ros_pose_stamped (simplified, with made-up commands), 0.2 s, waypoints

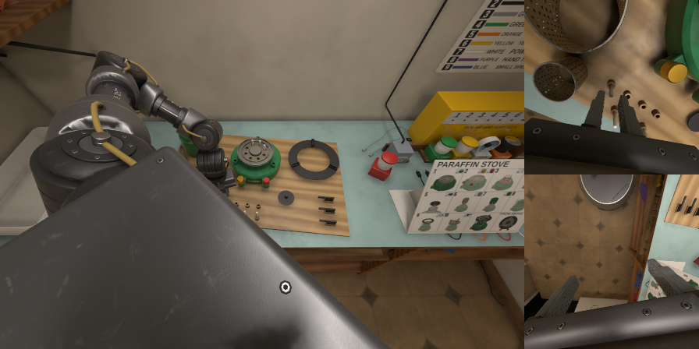R 375 -274 444, 0 0 -100, 48 88 0, 110. L 275 418 92, 0 0 -100, 87 -50 0, 22. Base. Head 43 56. Camera 103 50 779, 41 39 -83, 69 -73 0
right_pose: {position: {x: 0.3753, y: -0.2743, z: 0.4440}, orientation: {x: 0.248, y: 0.969, z: -0.002, w: 0.001}}
right_gripper: {position: 0.1100}
left_pose: {position: {x: 0.2749, y: 0.4176, z: 0.0920}, orientation: {x: 0.865, y: 0.501, z: 0.002, w: 0.000}}
left_gripper: {position: 0.0223}
base: {forward: 0.0000, left: 0.0000, turn_left: 0.000}
head: {pan: 0.758, tilt: 0.970}

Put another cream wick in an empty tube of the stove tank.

right_pose: {position: {x: 0.3749, y: -0.2743, z: 0.4440}, orientation: {x: 0.248, y: 0.969, z: -0.002, w: 0.001}}
left_pose: {position: {x: 0.2742, y: 0.4175, z: 0.0916}, orientation: {x: 0.864, y: 0.504, z: 0.002, w: 0.000}}
base: {forward: -0.0002, left: 0.0000, turn_left: 0.000}
